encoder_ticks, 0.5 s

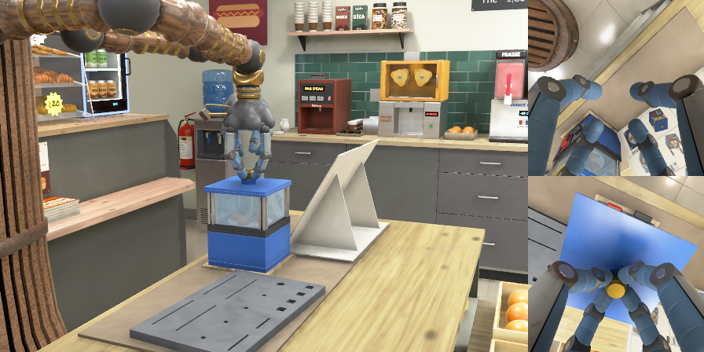R joints 30 91 -102 104 88 -78 23, 645 -51 243, 0 0 -100, 63 78 0, 20, tips 0 -20 177, 19 -2 178, 2 19 178, -19 1 178. L joints 58 86 -97 120 83 -86 -44, 585 254 258, 0 0 -100, 28 96 0, 56, tips 0 38 179, 38 0 179, 0 -38 179, -38 0 179. Torso joints 514. Base. Camera 890 -1460 493, -14 97 -18, 99 14 -1
2387,3087,890,3230,3053,1157,2310,20,0,-20,177,19,-2,178,2,19,178,-19,1,178,2711,3028,948,3413,2995,1070,1548,56,0,38,179,38,0,179,0,-38,179,-38,0,179,514,0,0,2048

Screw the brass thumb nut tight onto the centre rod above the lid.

2387,3091,893,3228,3059,1153,2483,5,1,1,164,-16,11,153,-8,-14,155,13,-9,156,2712,3030,952,3414,2998,1068,1548,56,0,38,179,38,0,179,0,-38,179,-37,0,178,511,0,0,2048
